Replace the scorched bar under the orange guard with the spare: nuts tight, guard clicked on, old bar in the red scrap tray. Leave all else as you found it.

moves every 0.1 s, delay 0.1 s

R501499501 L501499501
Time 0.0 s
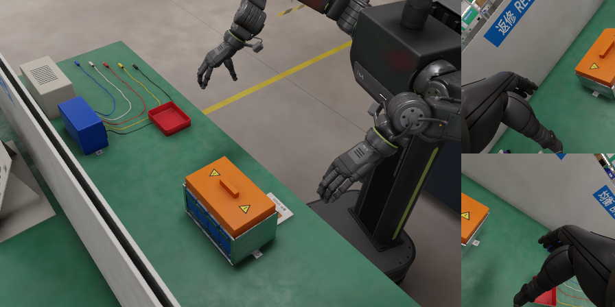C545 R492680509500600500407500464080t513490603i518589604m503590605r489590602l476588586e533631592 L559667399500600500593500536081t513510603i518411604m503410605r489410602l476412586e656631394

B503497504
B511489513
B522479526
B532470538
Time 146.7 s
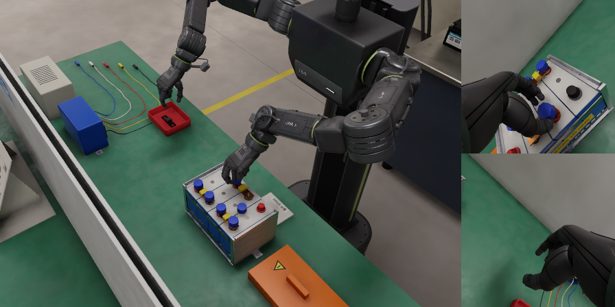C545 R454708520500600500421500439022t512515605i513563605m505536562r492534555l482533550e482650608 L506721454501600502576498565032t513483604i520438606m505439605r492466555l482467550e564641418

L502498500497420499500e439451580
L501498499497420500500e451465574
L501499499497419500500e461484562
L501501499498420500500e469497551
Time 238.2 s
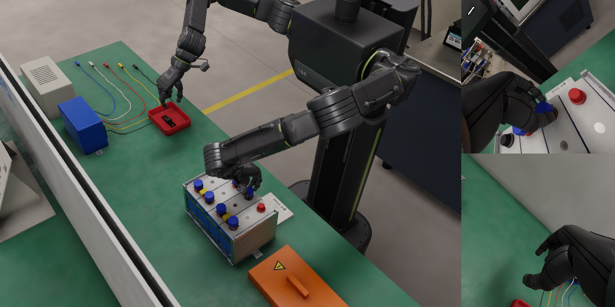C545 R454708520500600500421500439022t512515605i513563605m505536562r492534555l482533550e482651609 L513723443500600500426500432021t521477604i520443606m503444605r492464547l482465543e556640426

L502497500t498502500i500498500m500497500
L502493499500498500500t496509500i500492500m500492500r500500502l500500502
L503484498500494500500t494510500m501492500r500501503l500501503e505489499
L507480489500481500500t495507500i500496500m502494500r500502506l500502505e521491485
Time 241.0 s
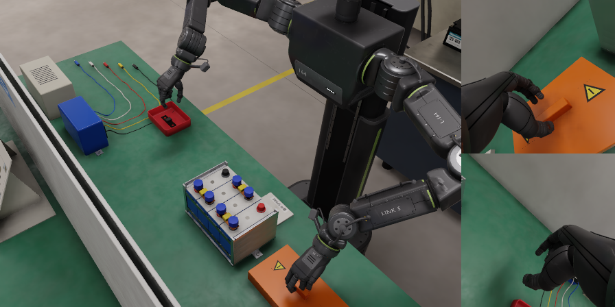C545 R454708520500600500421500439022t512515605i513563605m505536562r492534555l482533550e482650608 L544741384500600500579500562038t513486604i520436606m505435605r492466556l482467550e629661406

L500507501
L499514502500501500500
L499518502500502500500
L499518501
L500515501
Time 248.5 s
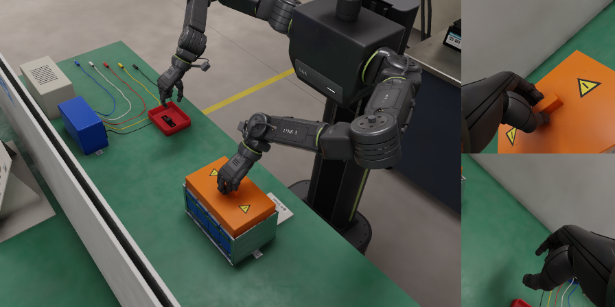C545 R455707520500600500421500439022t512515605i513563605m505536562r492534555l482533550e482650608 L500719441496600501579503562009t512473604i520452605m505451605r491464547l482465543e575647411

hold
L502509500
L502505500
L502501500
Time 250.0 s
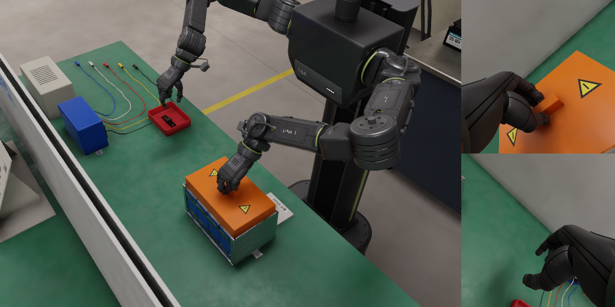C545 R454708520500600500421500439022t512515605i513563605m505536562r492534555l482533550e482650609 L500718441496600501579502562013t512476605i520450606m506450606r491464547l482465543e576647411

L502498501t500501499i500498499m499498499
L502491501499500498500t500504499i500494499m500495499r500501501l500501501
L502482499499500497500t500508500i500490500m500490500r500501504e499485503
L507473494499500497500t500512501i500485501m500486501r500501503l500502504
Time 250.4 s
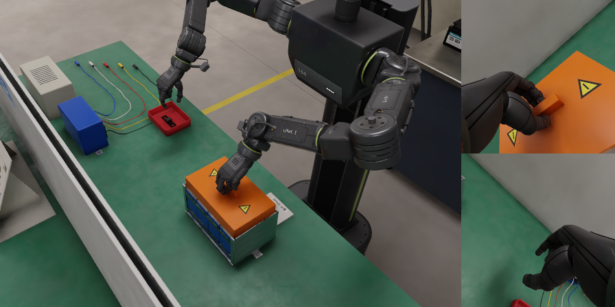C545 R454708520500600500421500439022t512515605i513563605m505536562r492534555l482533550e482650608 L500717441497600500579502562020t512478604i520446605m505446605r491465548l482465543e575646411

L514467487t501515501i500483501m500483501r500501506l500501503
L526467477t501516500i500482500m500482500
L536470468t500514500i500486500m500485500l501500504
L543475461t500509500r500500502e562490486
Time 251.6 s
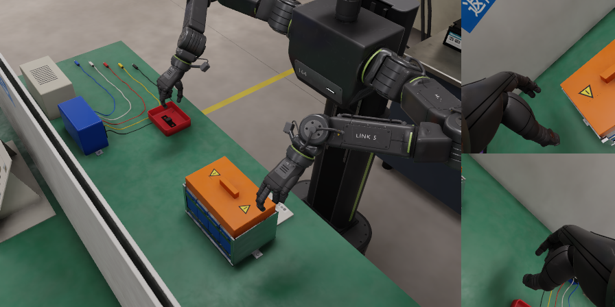C545 R455708520500600500421500439022t512515605i513563605m505536562r492534555l482533550e482650608 L529696413500600500579500561070t513502605i520420606m505420606r491466555l482467550e622643406

L509496492500500500500
hold
hold
hold
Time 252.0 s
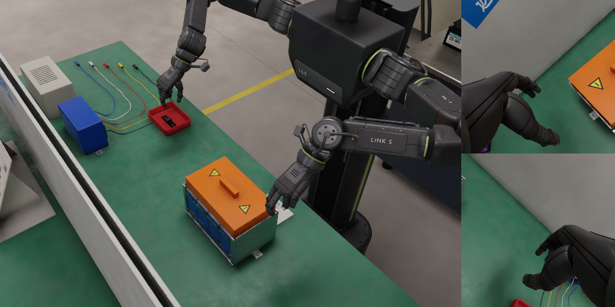C545 R454708520500600500421500439022t512515605i513563605m505536562r492534555l482533550e482650608 L532695410500600500580500561070t513502605i520420606m505420606r491466555l482467550e625644406

L501499501
hold
hold
hold
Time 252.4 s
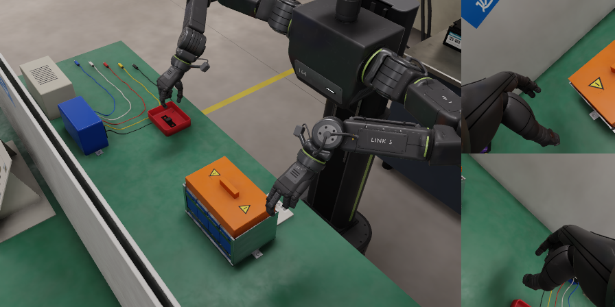C545 R454708520500600500421500439022t512515605i513563605m505536562r492534555l482533550e482650608 L532695410500600500579500561070t513502605i520420606m505420606r491466555l482467550e625644406

hold
hold
hold
hold
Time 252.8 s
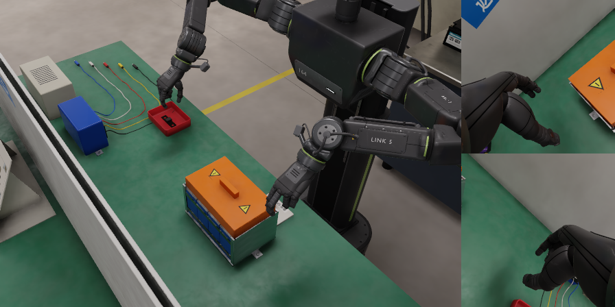C545 R454708520500600500421500439022t512515605i513563605m505536562r492534555l482533550e482650608 L532695410500600500579500561070t513502605i520420606m505420606r491466555l482467550e625644406

done
